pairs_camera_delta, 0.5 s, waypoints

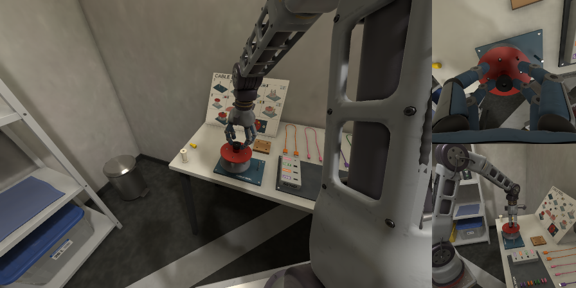R 93 -10 629, 0 78 63, 83 36 -44, 48, tips 18 -32 146, 18 32 146, -18 22 149, -18 -22 148. Base. Head -10 39. Camera 514, 0 -78 -63

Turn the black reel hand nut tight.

position x=+4 y=+2 z=-3 rotation rx=+0.0 ry=+14.1 rz=+11.4 grip=+1 thumb thumb_x=+0 thumb_y=+0 thumb_z=+0 index index_x=+0 index_y=+0 index_z=+0 middle middle_x=+0 middle_y=-20 middle_z=-9 ring ring_x=+0 ring_y=+24 ring_z=-10 | base forward=+0 left=+0 turn_left=+0.0
